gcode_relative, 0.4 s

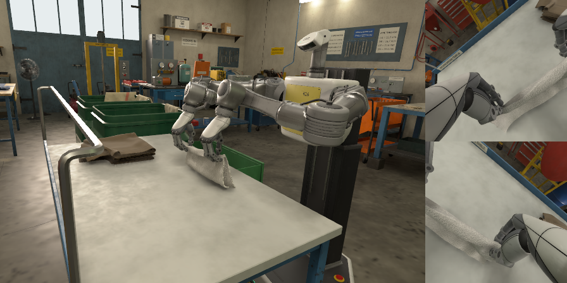R 603 -113 896, -33 -6 -94, 93 15 -34, 4, tips 18 44 132, 20 64 135, 6 63 135, -11 58 132. L 571 106 921, -33 -5 -94, -93 -15 34, 0, tips 18 -45 133, 26 -60 136, 5 -61 135, -11 -54 132. Base. Camera 983 970 1236, -40 -88 -26, -91 40 4

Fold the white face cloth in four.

T1 G91 G1 X20.8 Y3.1 Z-10.8 A-0.7 B5.1 C-0.3 S0.0
T1 M100 (middle) 0.2 -1.0 0.5
T2 G91 G1 X24.7 Y3.8 Z-15.2 A-0.9 B4.9 C-0.2 S0.0
